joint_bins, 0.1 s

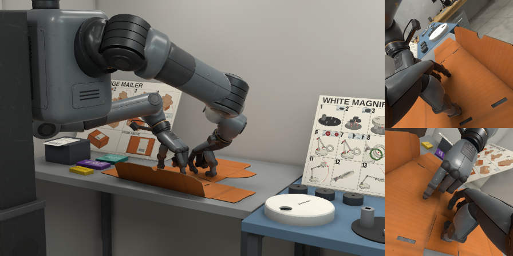R joints 56 32 -68 67 100 -46 -53, 613 -27 9, 2 5 -100, 15 99 6, 17, tips 18 24 107, 26 70 109, 6 44 75, -13 40 67. L joints 27 16 -27 84 58 -79 -55, 547 43 18, 0 0 -100, -4 100 0, 52, tips 17 0 124, 28 -94 125, 6 -44 75, -13 -40 67. Torso joints 748. Base. Camera -765 -1060 494, 77 60 -19, 62 -79 1

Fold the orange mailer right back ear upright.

128 128 128 128 128 128 128 45 128 128 128 128 128 128 128 128 128 128 128 128 128 128 128 128 128 128 128 100 128 128 128 128 128 127 128 128 128 128 128 128 128 128 128 128
